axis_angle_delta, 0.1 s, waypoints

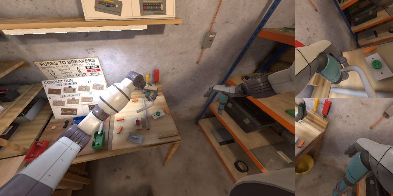R 501 -481 1064, 0 0 -100, 100 0 0, 119, tips 21 -14 152, 30 130 154, 6 130 155. L 692 -118 959, 0 0 -100, -45 89 0, 13, tips 21 -41 153, 34 -74 155, 9 -75 154. Base. Head -8 45. Camera 141 -11 1526, 70 -10 -71, -14 -99 0

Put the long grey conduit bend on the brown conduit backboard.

right position: 0.0 0.0 0.0; rotation: -0.88 0.47 -0.09 0.1
left position: -1.0 4.5 0.0; rotation: 0.00 0.00 1.00 10.0; gripper: 0.0; thumb: 0.3 -2.9 -1.2; index: -0.3 1.6 -0.6; middle: -0.1 1.3 -0.6
base: 0.0 0.0 0.0
